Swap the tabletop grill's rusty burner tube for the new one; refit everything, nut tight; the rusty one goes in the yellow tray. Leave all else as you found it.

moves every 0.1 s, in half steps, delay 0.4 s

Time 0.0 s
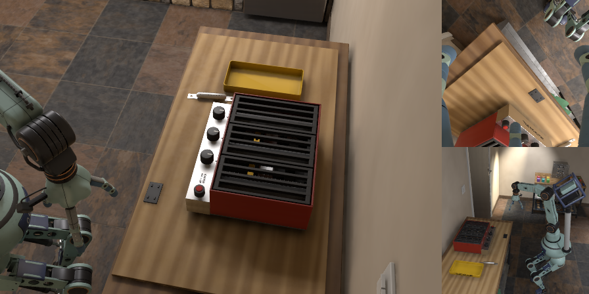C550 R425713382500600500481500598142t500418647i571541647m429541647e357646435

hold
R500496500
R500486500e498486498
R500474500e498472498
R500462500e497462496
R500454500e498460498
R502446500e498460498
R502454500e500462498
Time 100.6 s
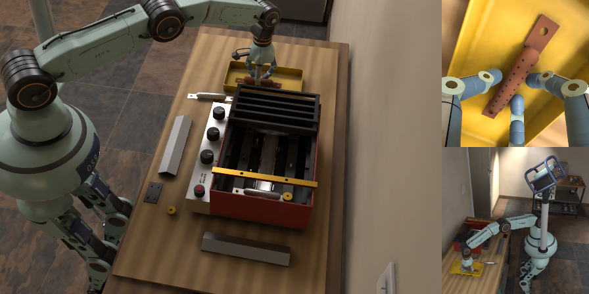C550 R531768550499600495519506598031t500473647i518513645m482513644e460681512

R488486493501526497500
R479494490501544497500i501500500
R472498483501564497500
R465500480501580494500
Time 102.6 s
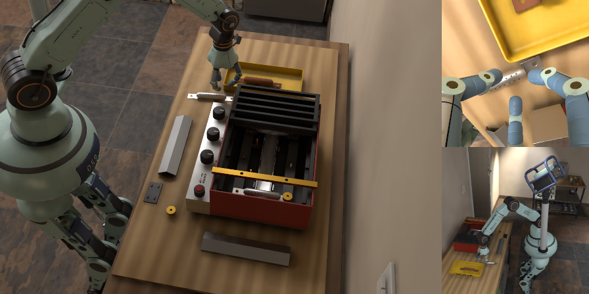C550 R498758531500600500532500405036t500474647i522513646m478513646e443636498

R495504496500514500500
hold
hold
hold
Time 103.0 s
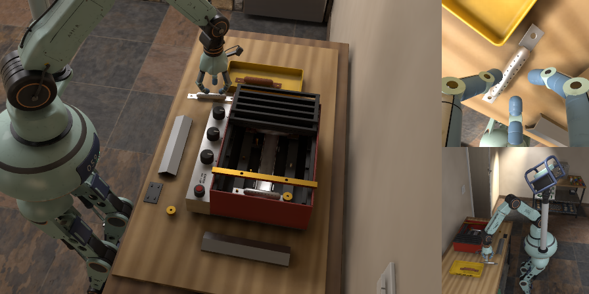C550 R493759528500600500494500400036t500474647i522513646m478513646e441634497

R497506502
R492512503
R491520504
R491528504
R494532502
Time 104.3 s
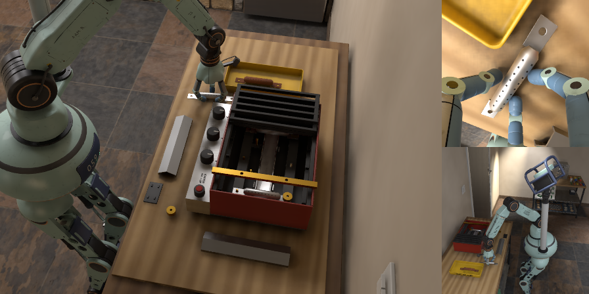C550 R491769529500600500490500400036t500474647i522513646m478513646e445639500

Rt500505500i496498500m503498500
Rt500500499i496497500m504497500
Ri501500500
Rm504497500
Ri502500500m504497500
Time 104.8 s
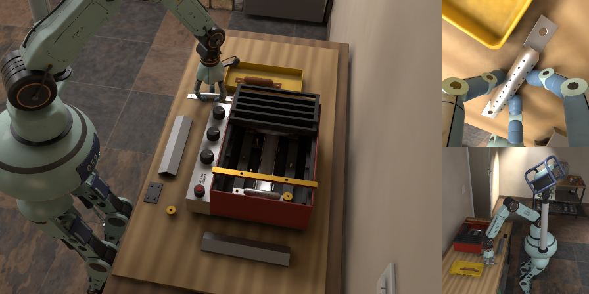C550 R491769529500600500490500400030t500477647i519512647m480512646e445639500

Rt500503499i496497498m503498498
Rt500507498i491495497m506496497
Ri492495497m505496497
Ri496496498m503496498
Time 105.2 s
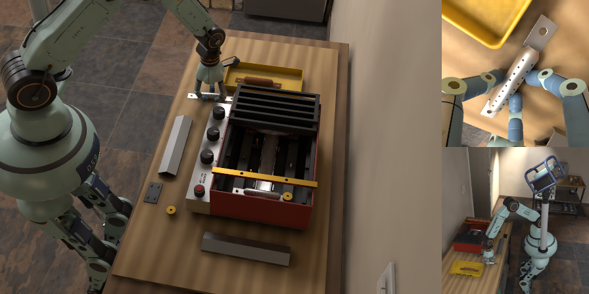C550 R491769529500600500490500400029t500476646i519512647m483511647e445639500

Ri499496499
hold
Rm502495498
hold
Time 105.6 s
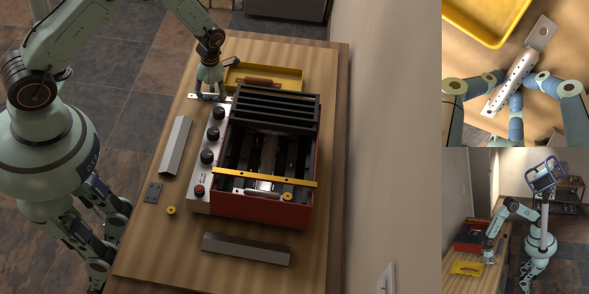C550 R491769529500600500490500400023t500477646i514510645m485510646e445639500

R500494500
R500484500
R499464498i500496500m501495499
R499442498501498502500
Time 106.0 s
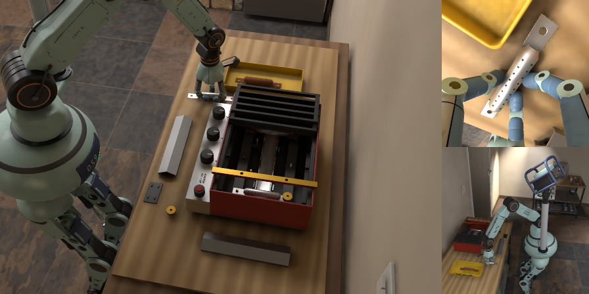C550 R491769529500600500490500400023t500477647i515510645m486510646e445639500

R504424492501490502500
R511414481498478501500
R522410464498458501500
R531406446498436501500
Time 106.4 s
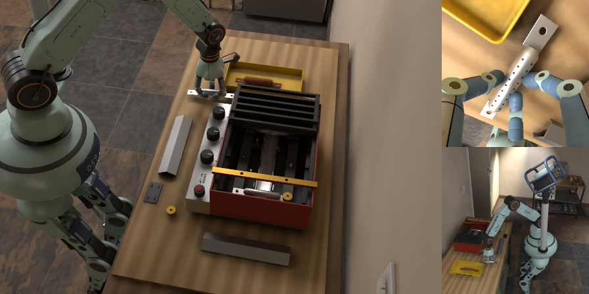C550 R491762529500600501491501400023t500476647i515510646m485509646e441634498

R540414433498422501500i500495499
R544418425498412501500
R547432422498406501500
R546454420498404501500
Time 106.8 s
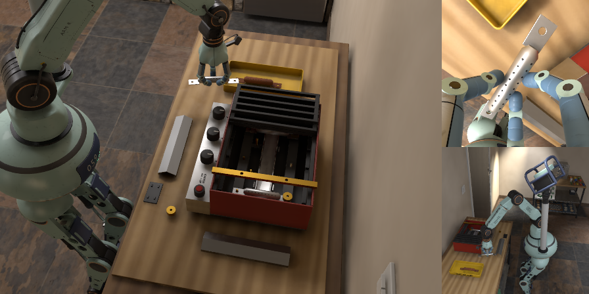C550 R494745523500600500515500401023t500476647i515509646m485509646e436627492

R547474422497404502500
R545490423497404502500
R545500423499404503500
R546500420499404503500
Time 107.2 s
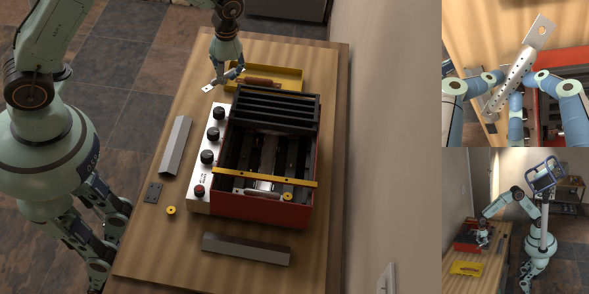C550 R504728507500600500573500432023t500476647i515509646m485509646e433622483

R544500421499406503500
R545500423498406501500
R547502422497404502500
R545504423498404504500
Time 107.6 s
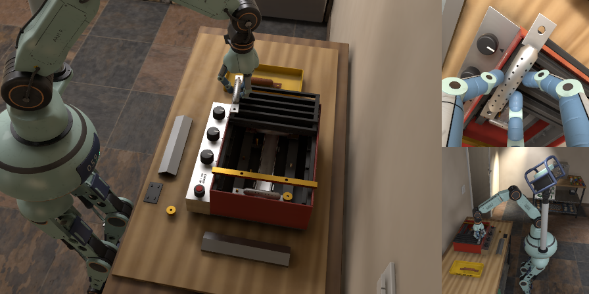C550 R515726487499600498600501506023t500476647i515509646m485509646e438626475

R543514424499406503500
R541532428499412503500
R534554442499428503500
R525574457498448501500
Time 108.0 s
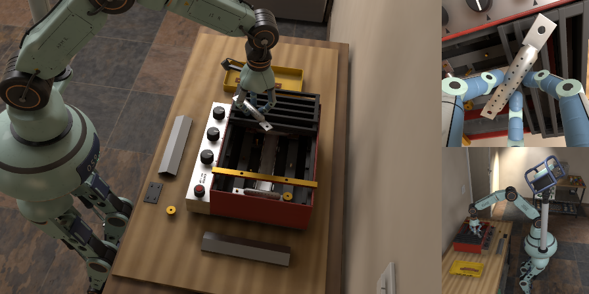C550 R524727472499600497578503563023t500476647i515509646m485509646e443630471

R515582476498468501500
R505580489500486500500
R501566497499496498500
R498544501
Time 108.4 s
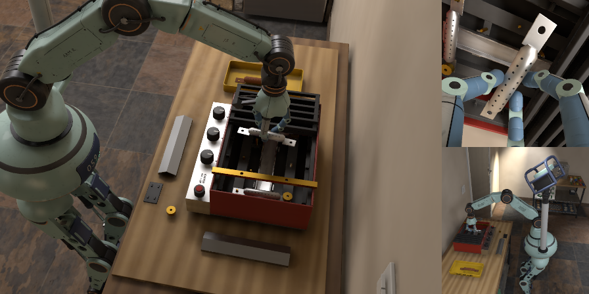C550 R533738457498600496525504597023t500476647i515509646m485509646e453642463

R499522503
hold
R500502500
hold
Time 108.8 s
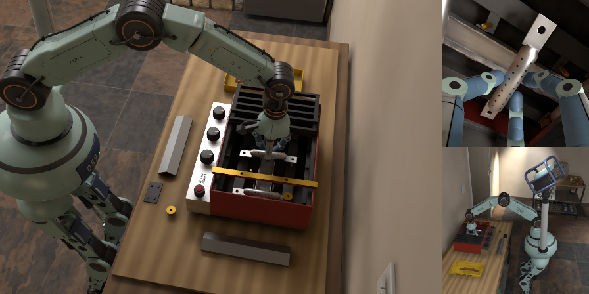C550 R533751455498600496519504598023t500476647i515509646m485509646e457647462

hold
R500500500501500502500
R501500502503500505500
R501504502505500504500
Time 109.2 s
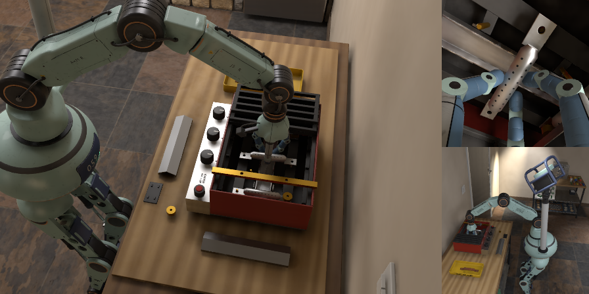C550 R533753456499600496519505598023t500476647i515509646m485509646e458649463

R500508500
R500510500
R500510500
R500510500
